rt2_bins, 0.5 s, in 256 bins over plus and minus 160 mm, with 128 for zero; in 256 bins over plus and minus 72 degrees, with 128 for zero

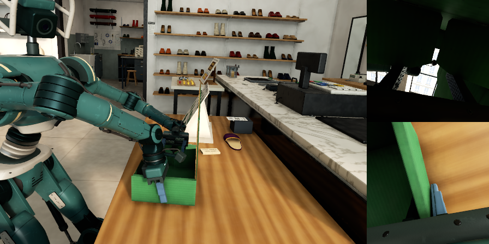R 517 -117 22, 23 2 -97, 6 -100 -1, 13. L 492 143 88, 5 -99 -9, 100 6 -1, 72. Base. Camera 674 -894 484, -13 96 -26, 99 15 5

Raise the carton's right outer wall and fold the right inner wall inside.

0 129 128 136 121 128 127 240 128 128 128 128 128 128 87 128 128 128
